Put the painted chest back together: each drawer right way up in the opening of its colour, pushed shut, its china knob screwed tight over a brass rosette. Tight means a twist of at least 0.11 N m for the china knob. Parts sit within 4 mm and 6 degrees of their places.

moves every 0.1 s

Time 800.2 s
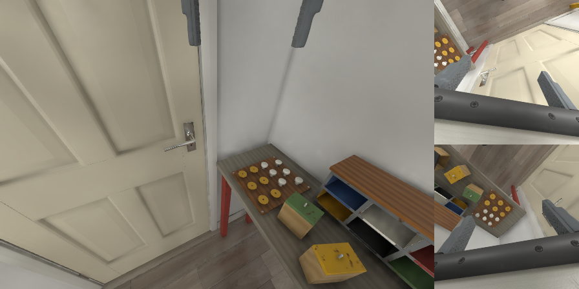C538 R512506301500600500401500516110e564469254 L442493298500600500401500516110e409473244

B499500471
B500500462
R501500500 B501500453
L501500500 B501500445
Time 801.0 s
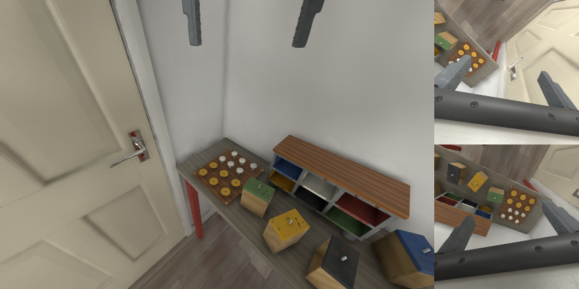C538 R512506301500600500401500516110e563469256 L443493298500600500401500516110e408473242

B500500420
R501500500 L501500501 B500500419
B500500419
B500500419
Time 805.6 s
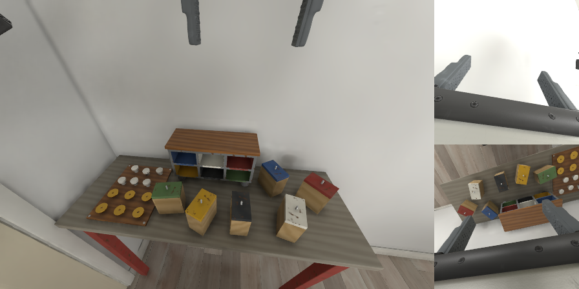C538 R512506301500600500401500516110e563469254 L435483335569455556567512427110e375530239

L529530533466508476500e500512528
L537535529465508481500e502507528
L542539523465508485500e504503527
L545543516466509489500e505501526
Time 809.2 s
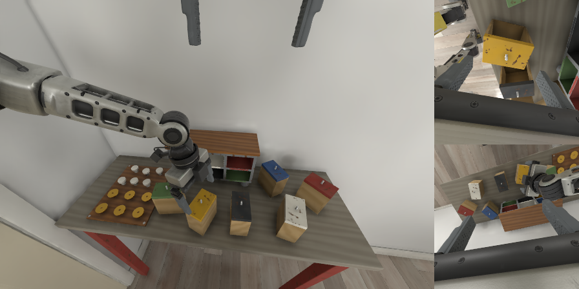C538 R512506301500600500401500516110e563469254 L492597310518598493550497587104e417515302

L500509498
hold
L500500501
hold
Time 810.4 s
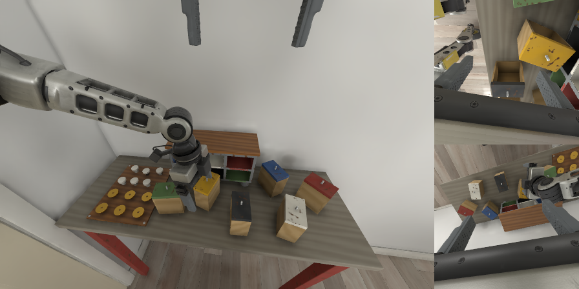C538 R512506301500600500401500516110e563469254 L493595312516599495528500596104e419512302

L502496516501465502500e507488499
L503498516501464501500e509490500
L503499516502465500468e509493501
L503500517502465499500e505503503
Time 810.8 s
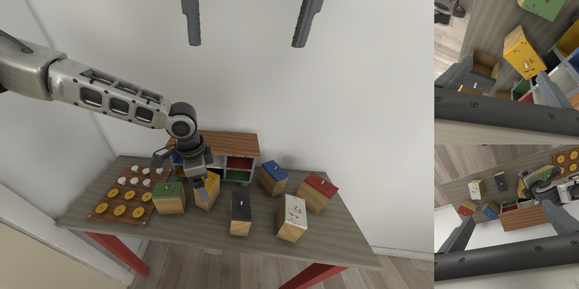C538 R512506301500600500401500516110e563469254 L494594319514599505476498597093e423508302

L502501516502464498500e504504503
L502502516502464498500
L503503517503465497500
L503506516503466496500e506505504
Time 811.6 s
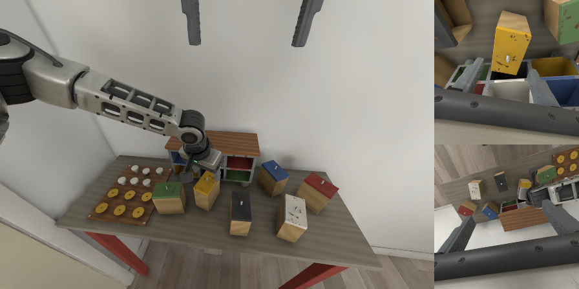C538 R512506301500600500401500516110e564469254 L495600330511597522411500546072e427513305

hold
L500500500500500500500
hold
L500501499
L501506500
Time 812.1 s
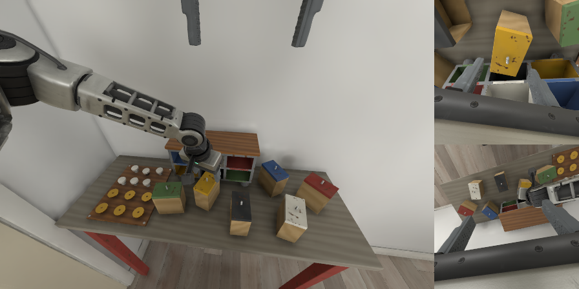C538 R512506301500600500401500516110e563469254 L495600330511597522411500545072e427513306

L500513500
L500520500e501516505
L500523500e499523506
L500518500
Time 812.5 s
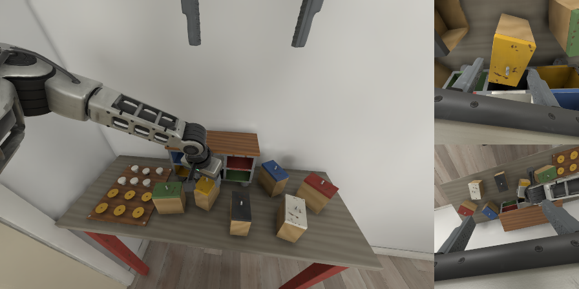C538 R512506301500600500401500516110e563469254 L496607330511597522411500545072e428519308

L500511500
L500506500
hold
hold
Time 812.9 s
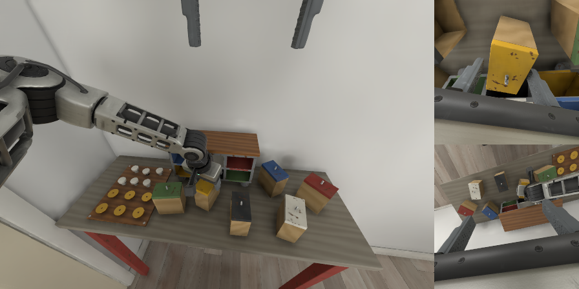C538 R512507301500600500401500516110e564469254 L496612330511597522411500545072e428522308

L500500500500500500474
hold
hold
hold
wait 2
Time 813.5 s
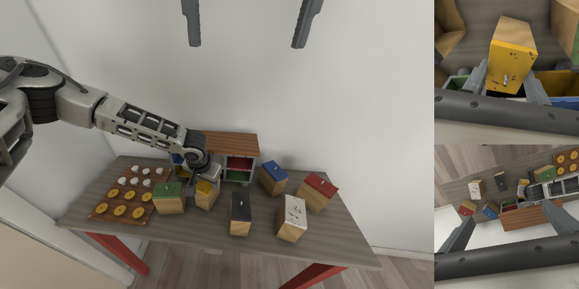C538 R512507301500600500401500516110e564469254 L496612330511597522411500545055e428522308

L499492499500499500500
L498482499499498499500
L495467498498494498500
L489456496496490498500
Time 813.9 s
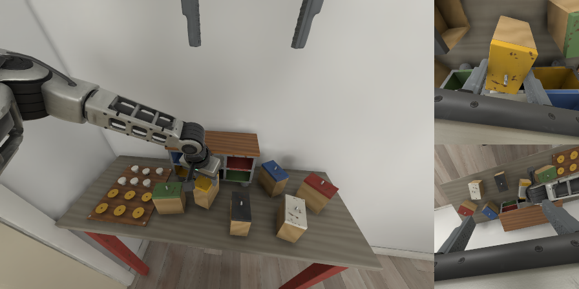C538 R512507301500600500401500516110e564469254 L494604330511597521409502541055e425519306

L483449496495487498500e477477483
L477450496494485498500e475478480
L469456498494485500500e472483478
L461464501494485501500e472489478
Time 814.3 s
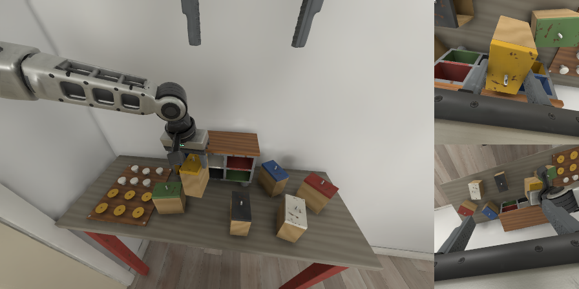C538 R512506301500600500401500516110e563469254 L485583329510598515402506521055e413509298

L451474505496485503500e469494476
L442483509497485505500
L439493512498486506500
L438501515499486506500
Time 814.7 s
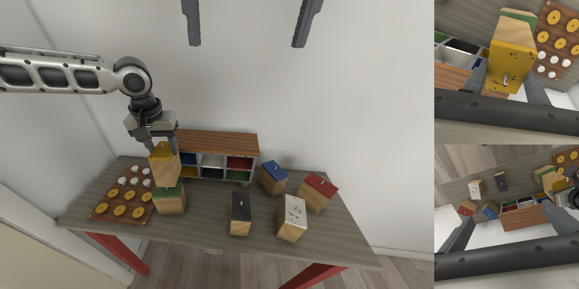C538 R512506301500600500401500516110e564469254 L462575332501599512400501500055e400510288

L439507517500487505500
L440511519501487505500
L441514521502486505500
L442515523503486505500e487519490
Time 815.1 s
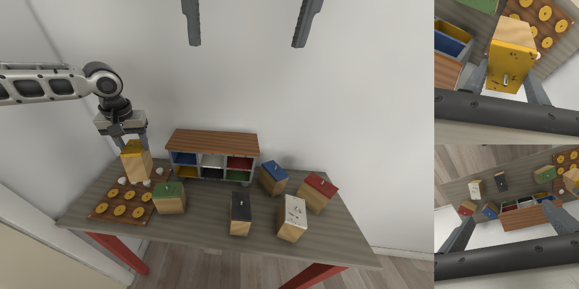C538 R512506301500600500401500516110e564469254 L436579340492599512402495479055e391517281

L443516524503487504500e489520492
L444518525504487504500
L445519526505487504500
L447521527505487503500
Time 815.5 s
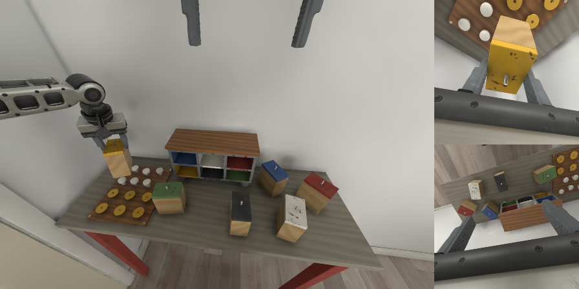C538 R512506301500600500401500516110e564469254 L412587350484598515409491460055e388524278

L451526526505485501500
L456532524505484499500
L464536521505485497500e507510511
L473536517505487496500e508511513
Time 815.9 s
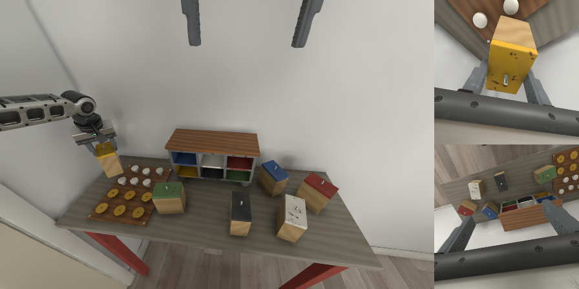C538 R512506301500600500401500516110e564469254 L393600360482597517420495440055e390528282

L484530511504491497500e507509511
L493522506502495498500e505508507
L498511502
L501504501
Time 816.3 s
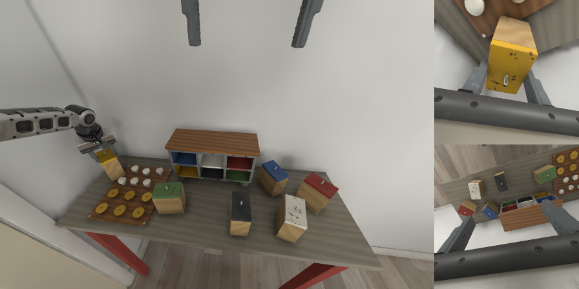C538 R512506301500600500401500516110e563469254 L388610363484597518426500433055e392532285

hold
hold
L501504500
L502505501
L502507501
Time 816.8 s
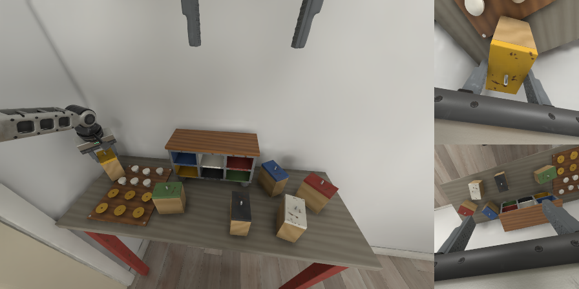C538 R512507301500600500401500516110e563469254 L388610363483597518426500433055e392532286

L502508501
L502509501
L502510501500500500517
hold
hold
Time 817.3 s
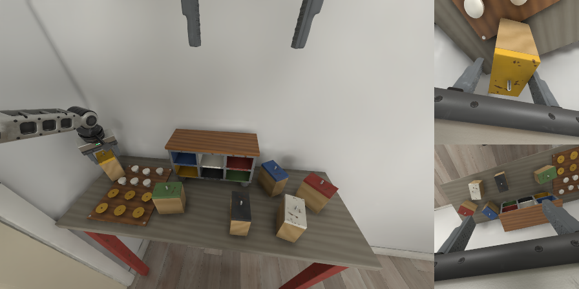C538 R512507301500600500401500516110e564469254 L388612363483597518426499433072e392533286

hold
L500497499
L500494500
L500489501
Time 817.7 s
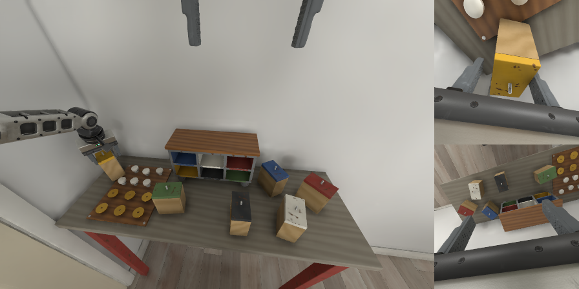C538 R512506301500600500401500516110e563469254 L388611363483597518426500433072e392532286

L500482500
L500477499
L500479500
L500486500
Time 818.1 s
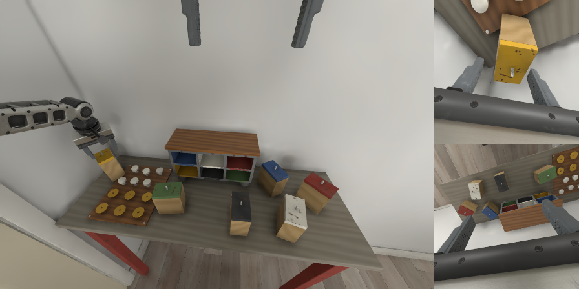C538 R512506301500600500401500516110e563469254 L388603363483597518425500433072e391530284

L500493500
hold
hold
hold
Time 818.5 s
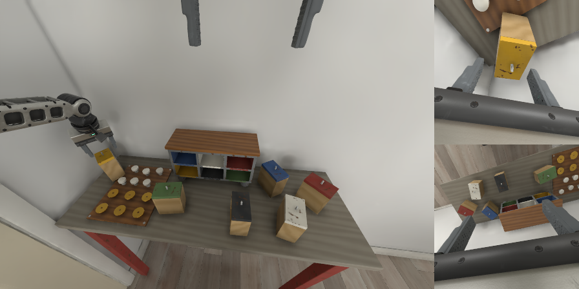C538 R512506301500600500401500516110e563469254 L388601363483597518426500433072e391529283

L505494499499502499500
L513487495499506499500
L530486488497515498500
L546490481495524497500e495493492
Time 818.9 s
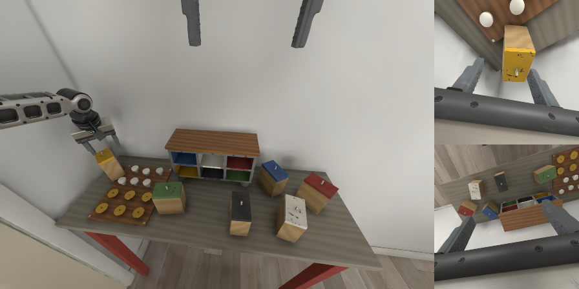C538 R512506301500600500401500516110e564469254 L397596360488598517416500446072e389528281

L557493477494530495500e496494493
L561496475495532495500e497497495
L562498474496532494500e499498498
L562499474497532494500
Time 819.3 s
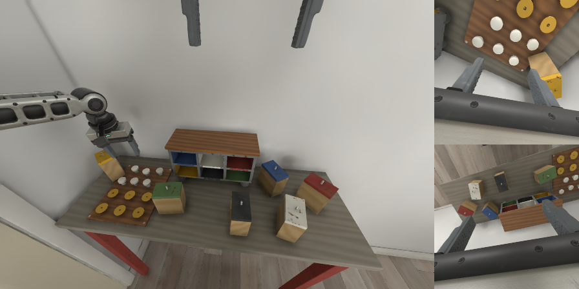C538 R512507301500600500401500516110e563469254 L420595350501599514401503484072e388526279

L562500475498532493500
L562500475499532493500
L563500475500532493500e508499511
L563499475502532492532e511495513
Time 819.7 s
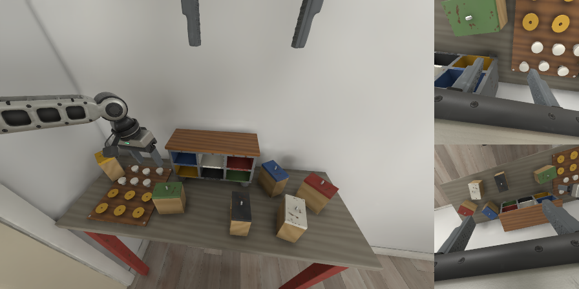C538 R512506301500600500401500516110e564469254 L450594338518598508408514537072e390526282

L562500474503532491500
L561500474504531491500
L561500475505530491500
L562500476507530491500
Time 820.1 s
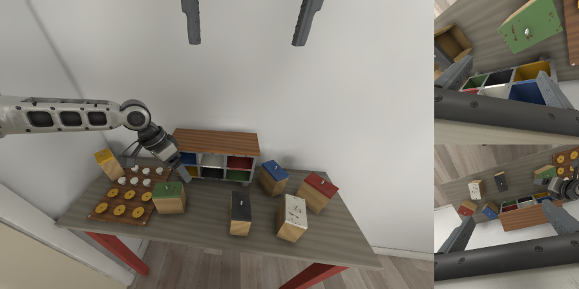C538 R512506301500600500401500516110e563469254 L476594327532595503437519575104e396526290

L562501475508530490500e524500522
L561502475508529490500
L561501475510528490500
L561502475511527489500
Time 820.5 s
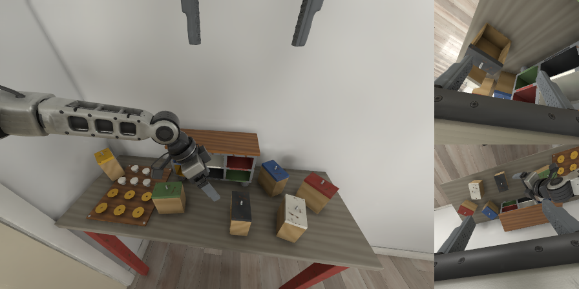C538 R512506301500600500401500516110e563469254 L503595316546589498477514596104e408527300

L559504476511526489500e534509521
L553507479511524490500e535509519
Re500499500 L537510486508516493500e526510513
L520513493505508496500e515510507
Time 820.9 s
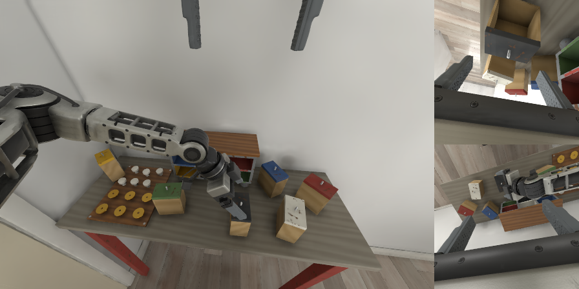C538 R512507301500600500401500516110e564469254 L521598308555583495506502600104e422532307

Re499503500 L507509498502503498500e506506502
hold
hold
hold
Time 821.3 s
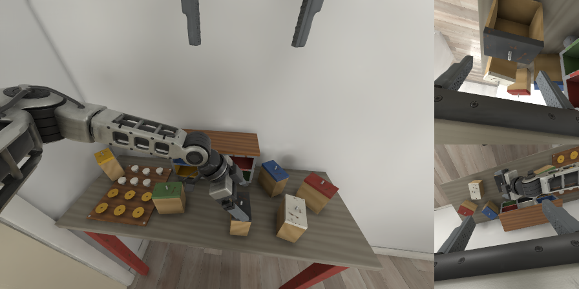C538 R512506301500600500401500516110e563469254 L523600308556583495509500600104e424533308

L500501500
hold
L500505500
L500512501
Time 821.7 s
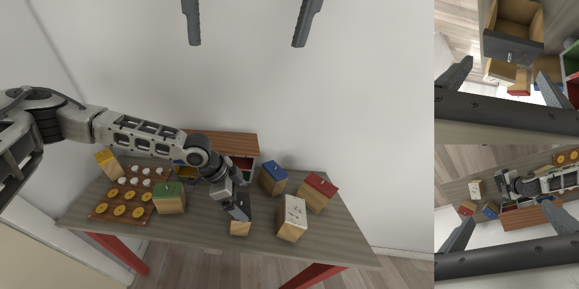C538 R512506301500600500401500516110e563469254 L524601308556583495509500600104e424533308

L500520501
L500526501
L500524500
L500517500
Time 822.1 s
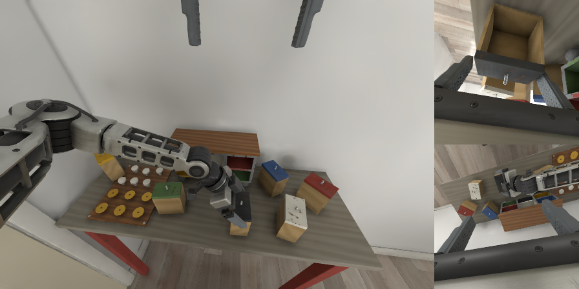C538 R512506301500600500401500516110e563469254 L524611308556583495509500600104e425539308

L499510501
hold
L500501500
L500500500500500500476
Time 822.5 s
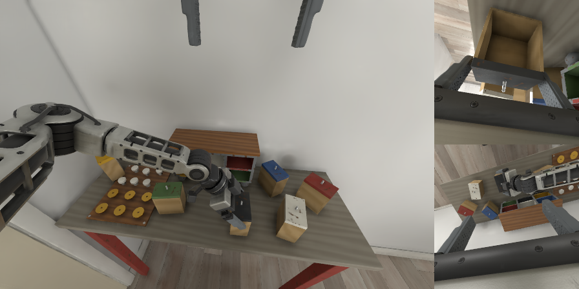C538 R512506301500600500401500516110e563469254 L523613308556583495509500600104e426540308

hold
hold
hold
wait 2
L500492500
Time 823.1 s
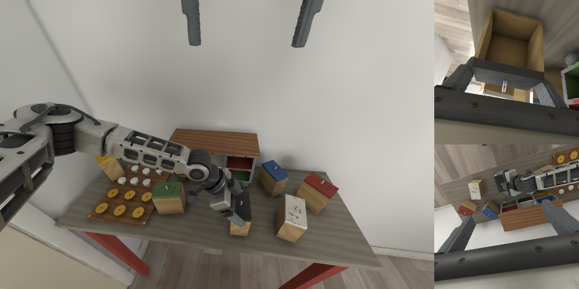C538 R512506301500600500401500516110e563469254 L523613308556583494509501600090e426540308

L499483500502501500500
L495476501510507502500e498476499
L490475501519513505500e498472499
L487485502525517508500e499478499
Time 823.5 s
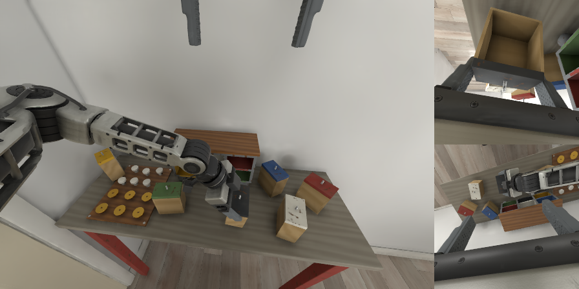C538 R512506301500600500401500516110e563469254 L521604308553585501519486597090e424532308

L486497503528519509500e502483500
L485503503528521511500e505487501
L484504503528521513500e508492501
L483507503528520514500e512493502
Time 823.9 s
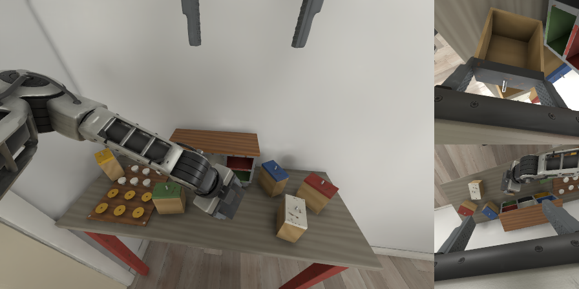C538 R512506301500600500401500516110e563469254 L514604310541587527554453570090e426526308

L484508503528519515500
L484509504527518517500
L483511503526518519500
L482512504525517521500
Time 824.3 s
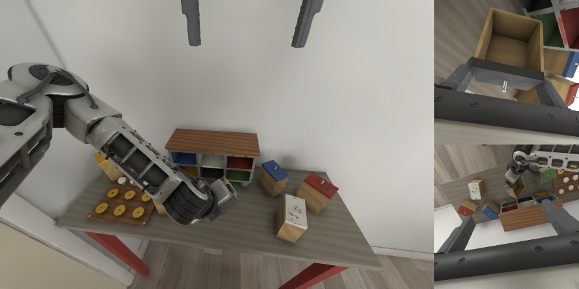C538 R512506301500600500401500516110e563469254 L506609311530581551582451530090e434525310

L482512505525516522500e524514506
L483512506525515523500e517531505
Re501499500 L482512507524513524500e513538503
L483512510522511525500e509537501
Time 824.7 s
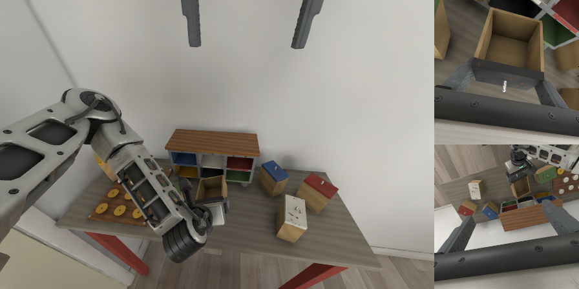C538 R512507301500600500401500516110e564469254 L499614314517567573598478497090e443536312

L485511514520509524500e504534499
L491506517513505516500e497522498
L496503518506502508500e490511498
L499501512e492503499
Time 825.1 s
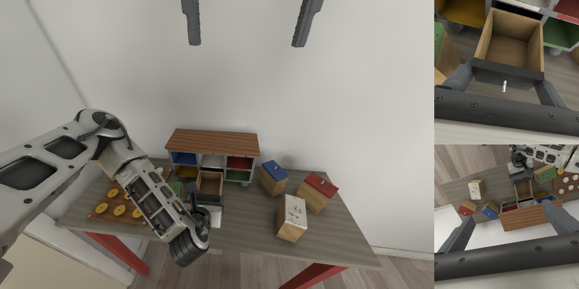C538 R512506301500600500401500516110e564469254 L496616320510557582599499489090e442545311

Le497502499
hold
L500500500501500500500
hold
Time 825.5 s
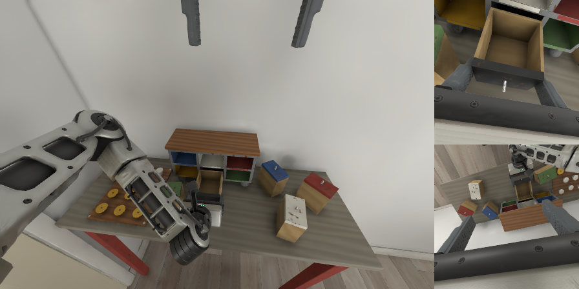C538 R512506301500600500401500516110e564469254 L496617322510556582599500489090e441546311

hold
L500499500
L501499502
L501498505e496501499
L501498506e493504498
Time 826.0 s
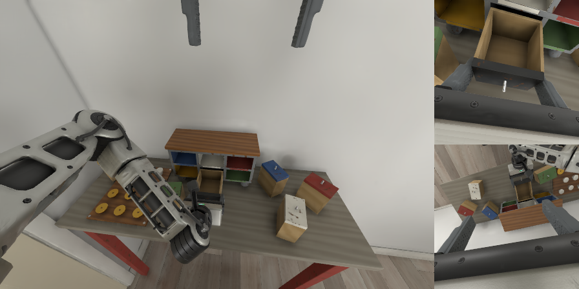C538 R512506301500600500401500516110e563469254 L496616323510556582599500488090e441546311

L500499506e492504498
L500500506e494502499
L501500505e496502499
L501500505
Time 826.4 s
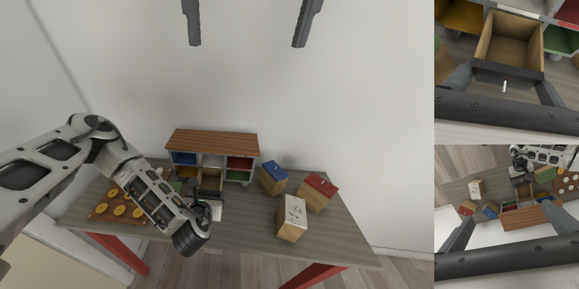C538 R512506301500600500401500516110e564469254 L496616325510556582599500489090e438547311

L500500504
hold
hold
hold
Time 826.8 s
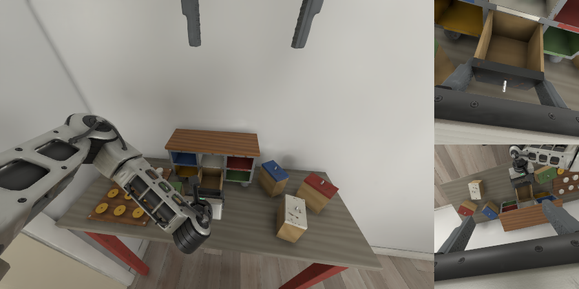C538 R512507301500600500401500516110e564469254 L496616326510556582599500489090e437547311

L501500509e496501499
L503500520e490505497
L503500528
L503500532
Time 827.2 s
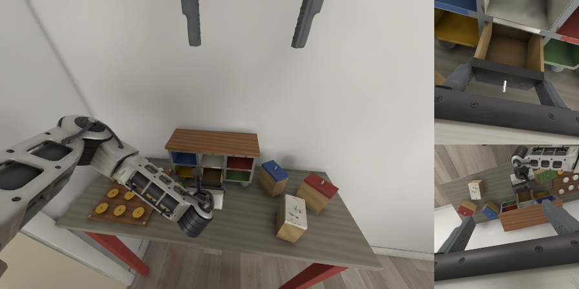C538 R512507301500600500401500516110e564469254 L497617335509556582599500489090e434548310

L504499529
L503500522
L501500513
L501500505500500500510
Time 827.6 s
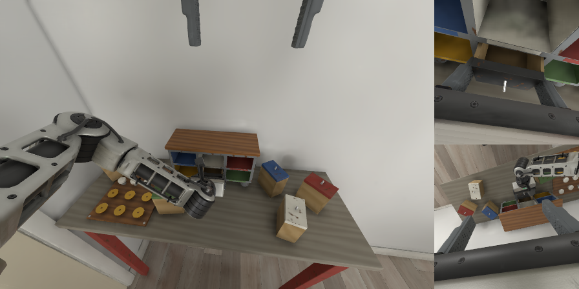C538 R512507301500600500401500516110e564469254 L498617343510556582599500489090e434546310

L501500501500500500507
hold
hold
L499500498
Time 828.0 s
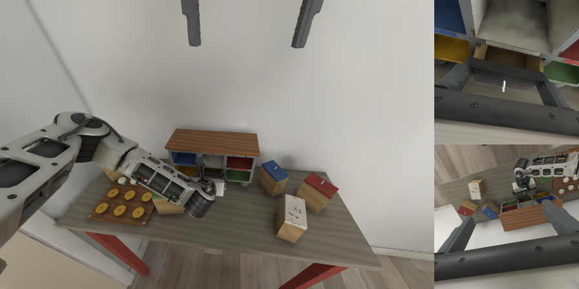C538 R512507301500600500401500516110e564469254 L498617344510556582599500489097e434546310

L499500491
L498500484
L497500481
L497500482
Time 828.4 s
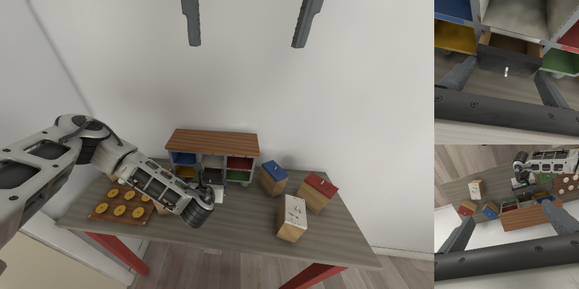C538 R512507301500600500401500516110e564469254 L498617338510556582599500489097e434547310

L499500489
L500500496
L500500499
hold
L500500500500500500466
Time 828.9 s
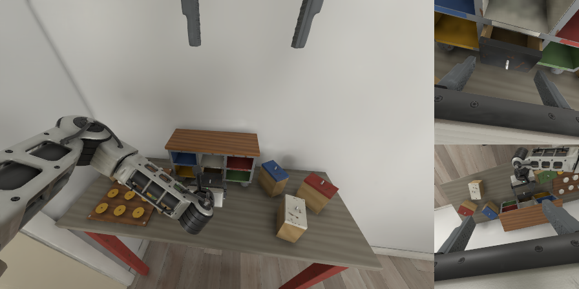C538 R512507301500600500401500516110e564469254 L497617335510556582599500488097e434548310

hold
hold
hold
L500500505
